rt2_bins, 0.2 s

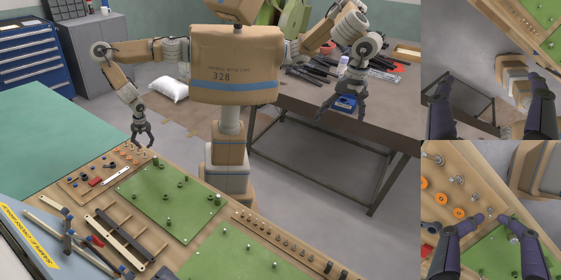R 157 -435 68, 0 0 -100, -9 100 0, 21, tips 0 -19 146, 0 18 146. L 445 308 434, 0 0 -100, 0 -100 0, 126, tips 0 75 146, 0 -74 147. Base. Camera 1176 -151 900, -79 3 -61, 2 100 3

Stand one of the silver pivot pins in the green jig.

0 123 122 124 128 128 128 210 128 128 128 128 128 128 128 128 128 128 128 128 0 128 128 128 128 128 128 128 128 128
